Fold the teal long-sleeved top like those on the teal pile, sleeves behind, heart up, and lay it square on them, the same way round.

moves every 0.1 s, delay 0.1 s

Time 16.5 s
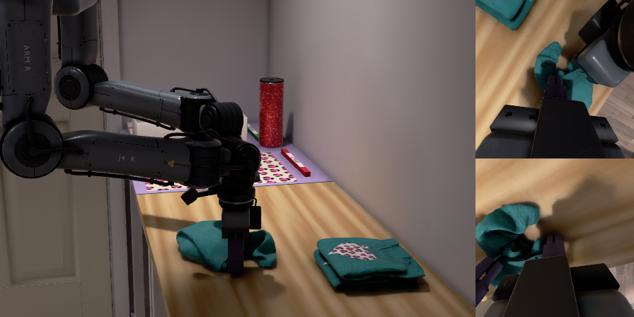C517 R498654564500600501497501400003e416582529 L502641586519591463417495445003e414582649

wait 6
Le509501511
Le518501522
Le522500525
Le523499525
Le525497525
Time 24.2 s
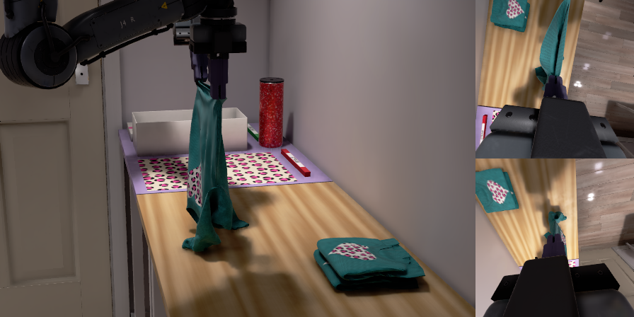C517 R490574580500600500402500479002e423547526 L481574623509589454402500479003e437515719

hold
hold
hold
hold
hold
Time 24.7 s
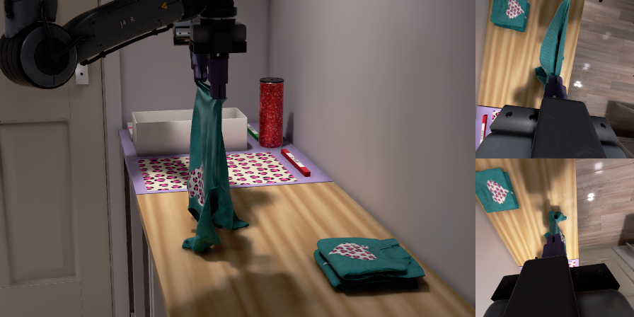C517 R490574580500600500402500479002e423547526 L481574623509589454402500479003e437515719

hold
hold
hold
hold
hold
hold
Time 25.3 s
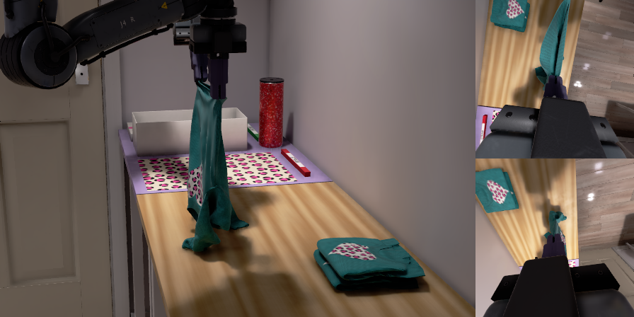C517 R490574580500600500402500479002e423547526 L481574623509589454402500479003e437515719

hold
hold
hold
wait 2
R508493503501501496500 L507494505501500496500
R515487506502501492500 L514487510501500492500
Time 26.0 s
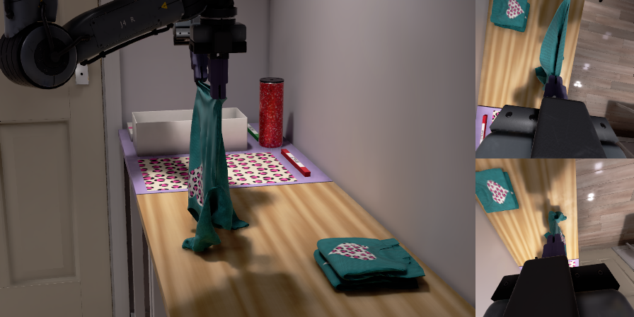C517 R490574580501600500402501479002e423547526 L481574623510588455402500479003e437515719

R518485508502500491500 L518485513502500490500
R518485509502500491500 L517485512502501490500
R518484508502500490500 L517485512502500490500
R518485508502500490500 L517485512502500491500
R517485507502501491500 L516485512502500491500
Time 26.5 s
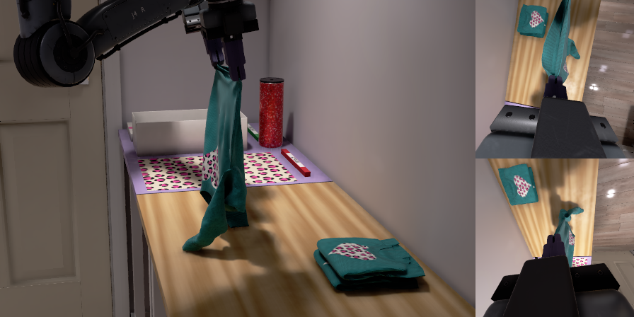C517 R500566584518598504404519479002e429546524 L490566630526587457404519480003e435510724

R518484507502500491500 L517484512503500490500
R517485508502500490500 L516485512502500490500
R518485508502500490500 L517485512502500491500
R518484507502500491500 L516484512502500491500
R518484507502500491500 L517484512502500490500
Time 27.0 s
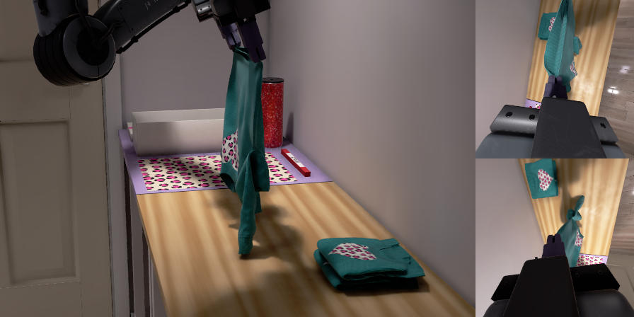C517 R510557588535593507409536481002e438545521 L499557636541582460409536481003e433504728

R517486508502500492500 L517487511502500492500
R517488509501500493500 L517489510502500494500
R518489509501501494500 L517489511502499494500
R518489509501500495500 L517489511502499494500
R518489509501500495500 L517489511501500495500
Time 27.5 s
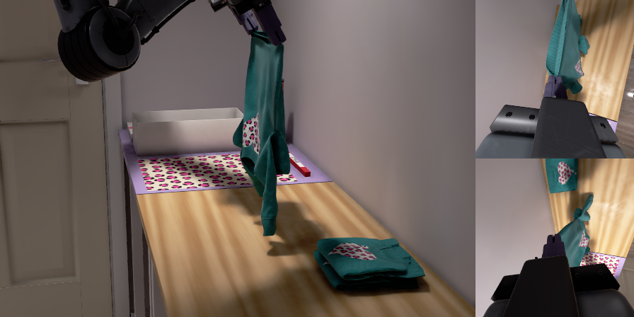C517 R519550593547587510414548482002e447542520 L509550642552577462415549482003e431499731

R518488509501500494500 L518488511501500495500
R517489509501500494500 L518488511502500494500
R517489508501500494500 L517489510502500494500
R518489509501500494500 L517489510501499494500
R518489509501500494500 L517489511501499494500
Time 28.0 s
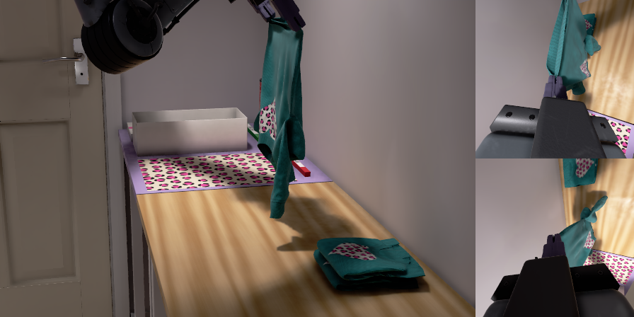C517 R529544598557582512420558483002e455539522 L518544647560572464420558484003e431496733

R517489509501500494500 L517489511502500495500
R517489508501501495500 L518489510502500495500
R519491507501500496500 L519492509501499496500
R519495507501500497500 L518495508500499497500
R520496506 L519496508500500498500
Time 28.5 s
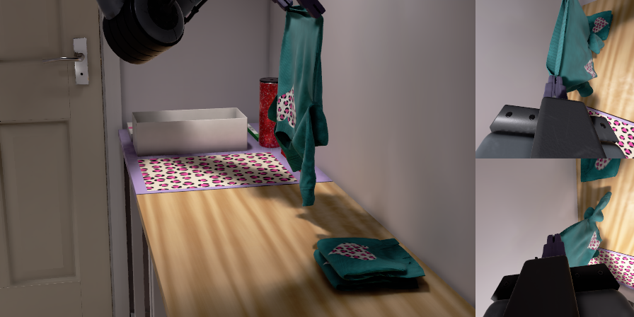C517 R539538603564576513426565484002e463535524 L528539652566567465426565484003e432495733

R520495505500500498500 L520495507501500498500
R520495506500500497500 L520495507501500498500
R520496506500500497500 L519496507501499497500
R520496506501500498500 L519496508
R519496505501501498500 L519496508501500498500
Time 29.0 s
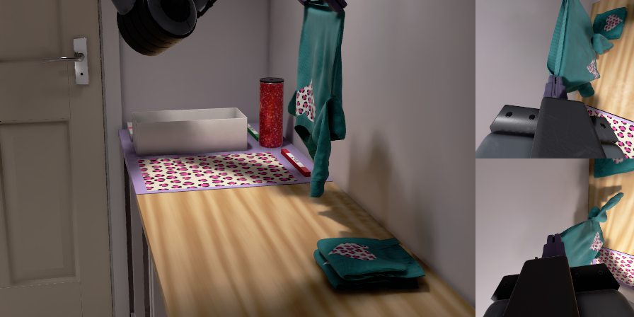C517 R549536607567573514429568485002e468533529 L539536655569564466429569485003e435497731

R520496506500501497500 L520496508501500498500
R519496505 L519496506500500498500
R512497502500500499500 L512498504
hold
hold
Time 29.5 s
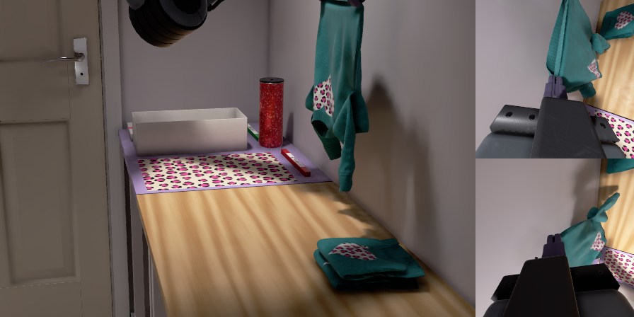C517 R558534609569571514431571486002e471530534 L547534658571562466431571486003e439499729

R500501499
L500500501
hold
hold
hold
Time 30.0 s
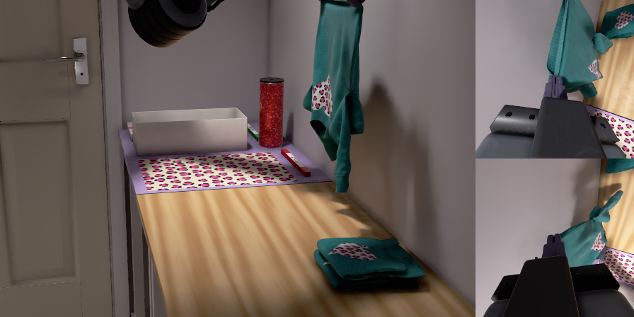C517 R558534609569571514431571486002e471530534 L547534658571562466431571486003e439499729

hold
hold
R499509498 L499509500
R499518498 L498518500
R498522498 L496522500500499500500
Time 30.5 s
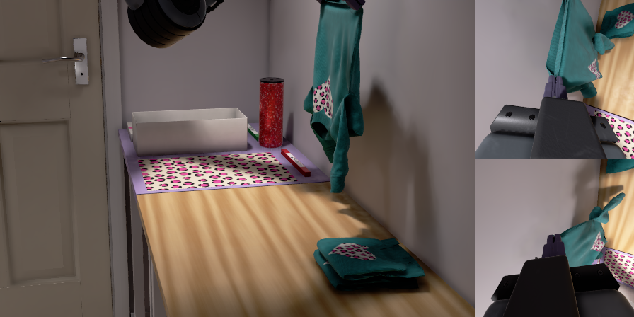C517 R558536609569571514431571486002e471531533 L547536658571562466431571486003e439500729

R498522498 L497521500
R498522497e497502489 L497522500
R498522497e497502489 L498522501
R498521497 L498522501
R497522498500500500500 L497521501
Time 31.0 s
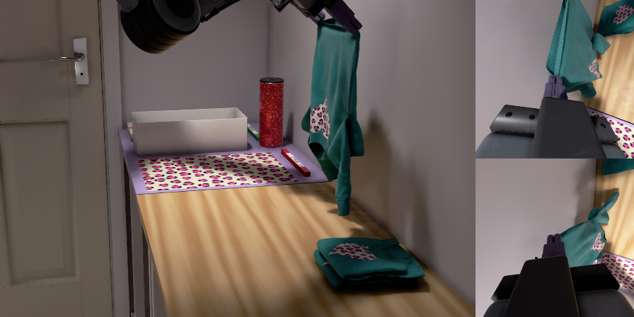C517 R556548609569571514431571486002e469532529 L546548658571562466431571485003e436503728

R498522497 L497522500
R497522497 L496522500
R493521497 L492521499
R488521496499501501500 L488521498500500502500
R486521495499500502500 L486521497
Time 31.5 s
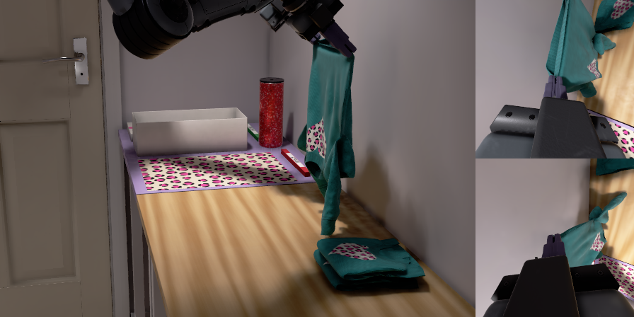C517 R554559608569571515431571486002e466534526 L543559657571562466431571485003e433507726

R487521495499500502500 L486521498500500502500
R486522495499501502500 L485522498
R486522495499501502500 L485521498500499502500
R486522495499500502500 L485521497500499502500
R486521495499500502500e494502491 L485521497500500502500
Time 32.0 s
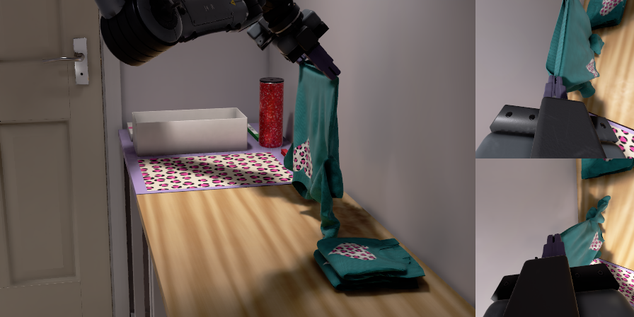C517 R546570606567573514428568485002e462536523 L536570656568564466428568485003e429509726

R485519494e495501490 L484519496
R484517494e495501490 L483517496500499501500
R483517494500501501500e494501490 L482517496
R483516494e495501490 L483516496500500501500
R483516493499500501500e495501490 L483516495
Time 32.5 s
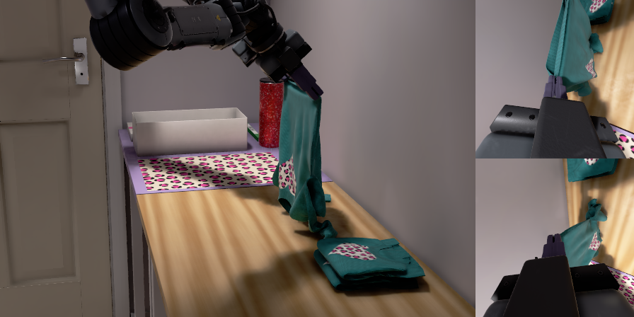C517 R538579604565574514427567485002e459537518 L527579654567565466427567485003e424511725

R483517493499500501500e495500491 L483516495500500501500
R484517493e495500492 L483516495
R484516494499501501500e496500493 L482517496500499501500
R483516494e496500493 L482517496
R483516494499500501500e495500493 L482516496500500501500
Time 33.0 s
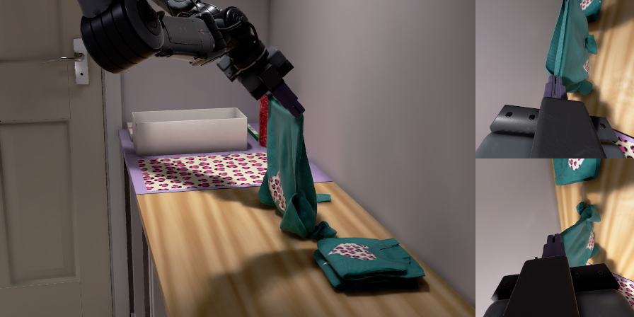C517 R529587602564575513426566485002e457537514 L518588651566566465426566484003e419513724

R483517493e495501493 L483516495500500502500
R483517494500501501500e496501493 L483517496
R482516493 L482517495
R482516493499500501500 L481516495
R481517493 L480516495500500501500
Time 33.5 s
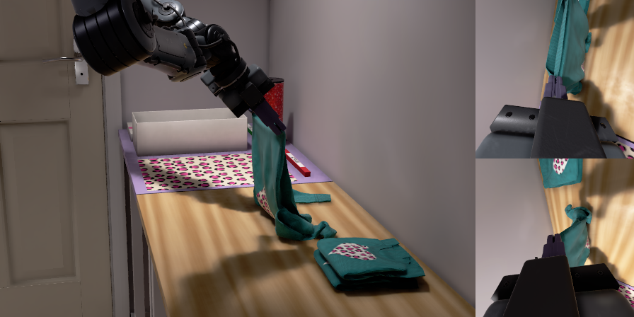C517 R519596599563576513425565485002e454537511 L509596649565567465425565484003e415516722

R482516494499501501500 L480517496
R481516494 L481516496500499501500
R481516493499500501500 L481516495500499501500
R481517492e495500495 L480517495500500501500
R482517493500500501500e496500496 L480517495500500501500
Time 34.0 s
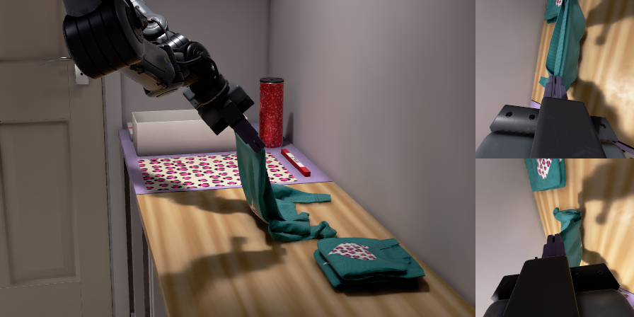C517 R509604597562577513424563484002e451538509 L499604646565568465424564484003e410518720

R482516493500501501500 L481516495
R481516493499501501500 L480516495500500502500
R481517493499500501500 L480516495e495504496
R483515494499500501500 L482515496500499501500e495504495
R489509495 L488510497
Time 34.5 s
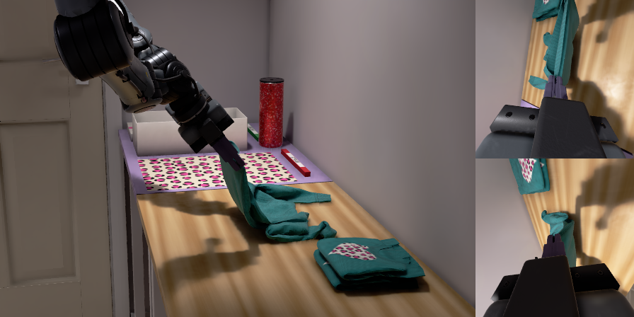C517 R498613594561578513423562484002e447539508 L488613643563569465423562484003e406521717

hold
hold
hold
R499501498
hold
hold
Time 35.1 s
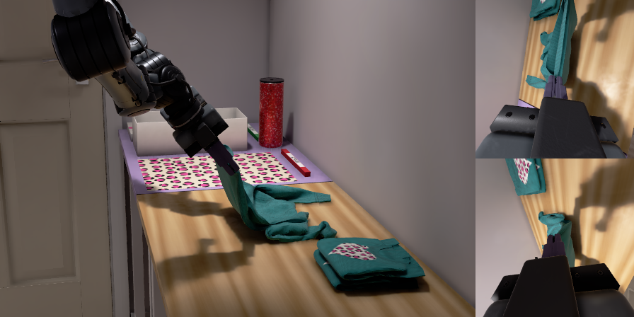C517 R497614594561579513423562484002e446539508 L487614643563569465423562484003e405521716

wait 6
R500501499
hold
R496505498 L495505500
R489512496 L488512498
R483517495 L483517497
R482518494 L482518497
R483518494e494503502 L482518497
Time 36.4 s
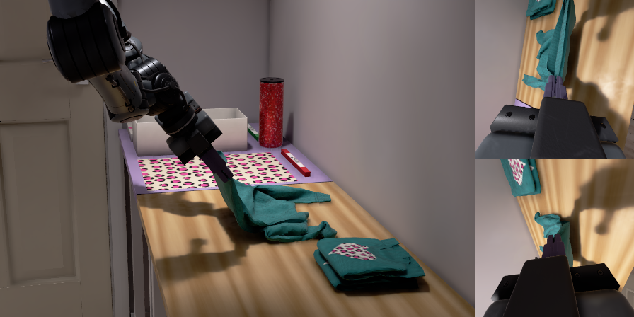C517 R493618593560579513423562484002e444540508 L483618642563569465423562484003e404523715

R483518494e494502502 L482518496
R484518494e492503503 L482518496
R483518494e490503503 L482518497
R482518495e490504504 L482518497
R482518495e490504504 L482518497
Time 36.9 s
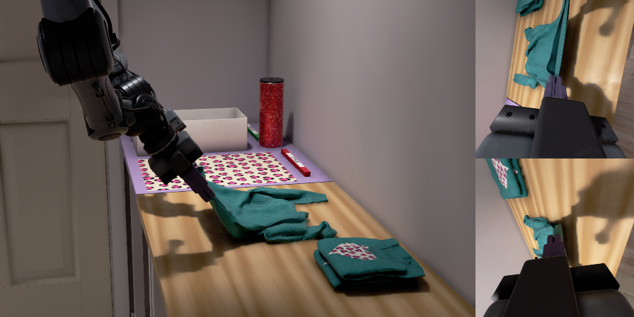C517 R485627591561579513423562484002e440542510 L474627640563569465423562484003e400526710

R483518495e490503505 L482518497
R483518494e490503505 L482518497
R482517494 L482517497
R482514494 L482515496500500500500
R482513494500500499500 L481513496500500499500
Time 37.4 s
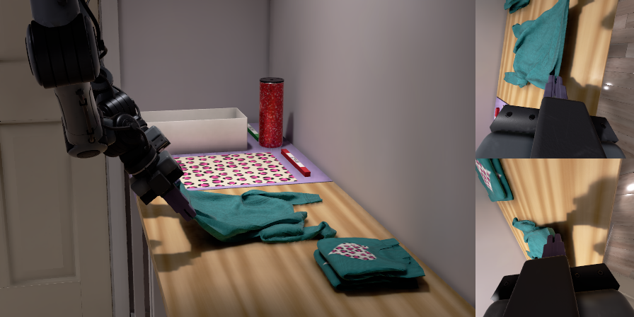C517 R475637589561579513423562484002e435544513 L465637639563569465423562484003e397530704

R483513494 L482512497
R482513495500501499500 L482513496
R483512495499501499500 L482513497501500499500
R482512495499500499500e491502508 L482513497
R482513494500500499500e492502508 L482512496500499499500
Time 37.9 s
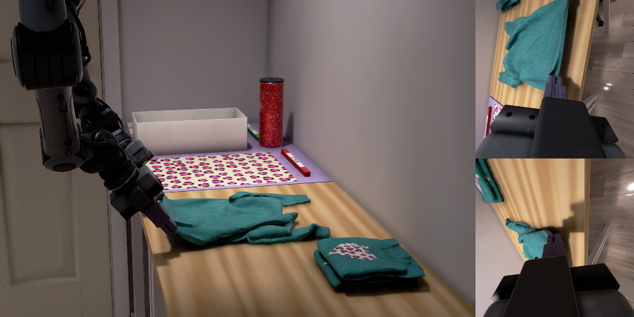C517 R465644587562577513424563484002e428545516 L455644636565568465425564485003e393533697

R484512494500501498500 L483511496500499499500
R483510494 L482510496501500499500
R483508495500500499500 L482508497501500499500
R484507495500500498500 L483507496
R484507495 L483507497500499499500
